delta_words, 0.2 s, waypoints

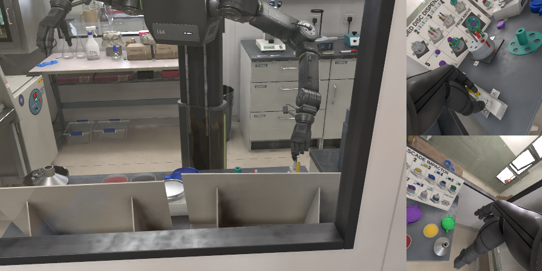R -458 254 1230, 0 100 0, -39 0 -92, 81, tips 13 -10 103, 18 89 104, 3 90 105, -11 90 102, -24 88 86. L 304 653 1217, -1 100 0, 39 0 92, 11, tips 13 -23 105, 13 -56 105, 6 -37 62, -9 -34 55, -18 -32 50. Base. Camera 718, -1 42 91, 100 3 0

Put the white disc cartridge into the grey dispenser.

R right 0 tipaway 0 L right 2 down 10 tipaway 0 close 1t500500500i500500500m500500500r500500500l500500500 B500500500
